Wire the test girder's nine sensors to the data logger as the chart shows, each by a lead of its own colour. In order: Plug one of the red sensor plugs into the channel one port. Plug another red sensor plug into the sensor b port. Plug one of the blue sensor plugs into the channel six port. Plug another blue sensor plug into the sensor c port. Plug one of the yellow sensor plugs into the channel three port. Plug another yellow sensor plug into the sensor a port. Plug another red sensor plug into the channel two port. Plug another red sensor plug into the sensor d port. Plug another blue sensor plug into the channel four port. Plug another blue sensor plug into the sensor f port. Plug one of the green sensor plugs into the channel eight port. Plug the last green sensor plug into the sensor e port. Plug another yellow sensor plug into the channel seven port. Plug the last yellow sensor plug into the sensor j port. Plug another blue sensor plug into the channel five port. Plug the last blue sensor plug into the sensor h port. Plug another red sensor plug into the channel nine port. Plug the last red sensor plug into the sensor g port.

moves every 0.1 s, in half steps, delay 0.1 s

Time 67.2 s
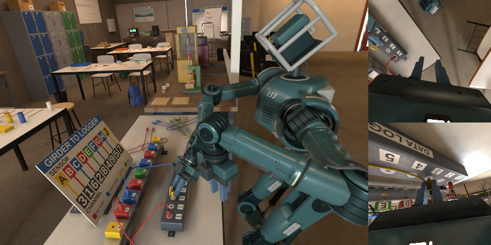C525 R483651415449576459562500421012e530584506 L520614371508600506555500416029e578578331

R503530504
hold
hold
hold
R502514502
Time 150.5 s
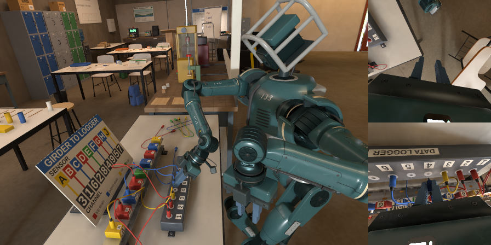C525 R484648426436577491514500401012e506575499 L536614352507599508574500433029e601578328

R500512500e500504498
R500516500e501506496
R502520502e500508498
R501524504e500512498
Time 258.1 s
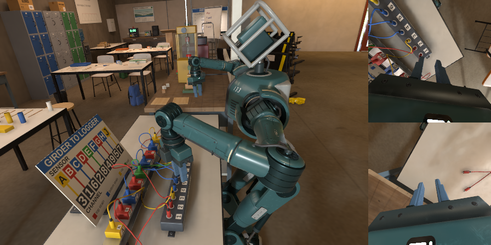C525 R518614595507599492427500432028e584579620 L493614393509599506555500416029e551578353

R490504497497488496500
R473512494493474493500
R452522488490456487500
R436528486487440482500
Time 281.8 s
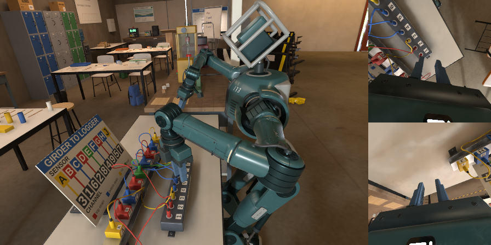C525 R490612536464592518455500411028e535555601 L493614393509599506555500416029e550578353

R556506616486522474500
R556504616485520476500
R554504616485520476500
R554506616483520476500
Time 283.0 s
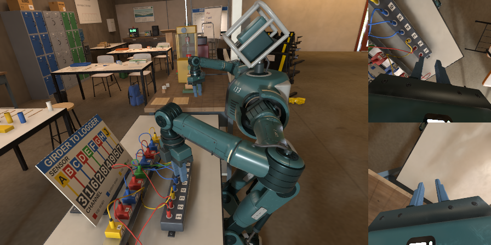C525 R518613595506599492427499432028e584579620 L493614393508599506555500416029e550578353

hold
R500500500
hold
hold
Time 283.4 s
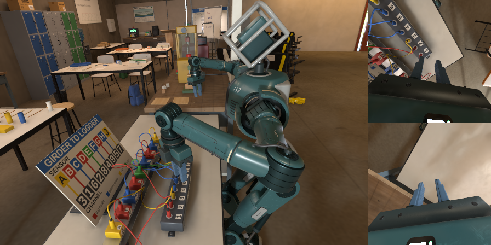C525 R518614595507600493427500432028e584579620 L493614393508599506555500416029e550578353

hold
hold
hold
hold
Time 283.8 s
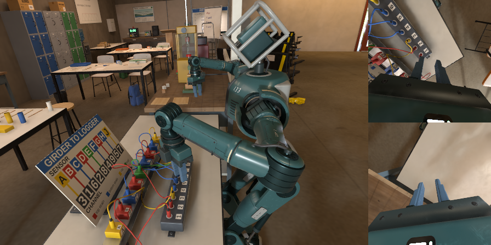C525 R518614595507600493427500432028e584579620 L493614393508599506555500416029e550578353

done
